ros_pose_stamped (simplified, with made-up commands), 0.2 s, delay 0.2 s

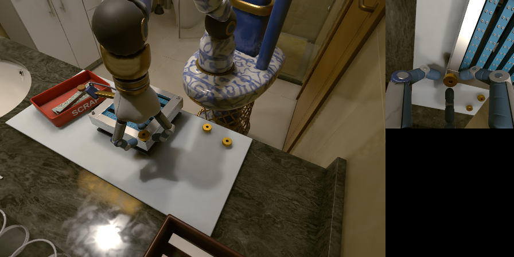R 553 145 82, 1 0 -100, -100 3 -1, 39, tips 0 -27 133, 24 14 133, -24 14 132. Camera 722 414 481, -51 -39 -77, -65 76 4
pose: {position: {x: 0.5529, y: 0.1446, z: 0.0823}, orientation: {x: -0.698, y: 0.716, z: -0.001, w: 0.004}}
gripper: {position: 0.0389}
thumb: {thumb_x: 0.0000, thumb_y: -0.0274, thumb_z: 0.1329}
index: {index_x: 0.0239, index_y: 0.0138, index_z: 0.1327}
middle: {middle_x: -0.0240, middle_y: 0.0135, middle_z: 0.1325}

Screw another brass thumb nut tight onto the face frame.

pose: {position: {x: 0.5529, y: 0.1447, z: 0.0821}, orientation: {x: -0.698, y: 0.716, z: -0.001, w: 0.004}}
gripper: {position: 0.0249}
thumb: {thumb_x: 0.0000, thumb_y: -0.0200, thumb_z: 0.1329}
index: {index_x: 0.0168, index_y: 0.0097, index_z: 0.1328}
middle: {middle_x: -0.0177, middle_y: 0.0103, middle_z: 0.1325}
